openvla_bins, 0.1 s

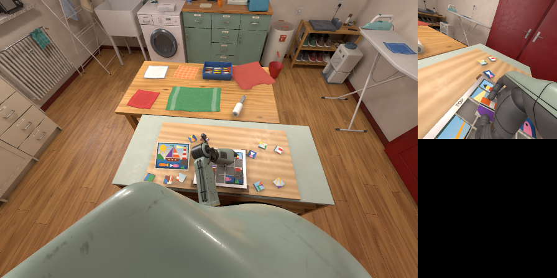R 86 110 940, -1 32 95, 100 -3 2, 24, tips 23 27 129, 22 85 131, 8 53 76, -13 51 68. Base. Head 46 55. Camera 892, 0 -57 -82

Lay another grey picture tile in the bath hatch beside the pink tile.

126 130 128 127 132 131 19 128 128 128 128 128 128 128 128 128 128 128 128 128 128 128 128 128
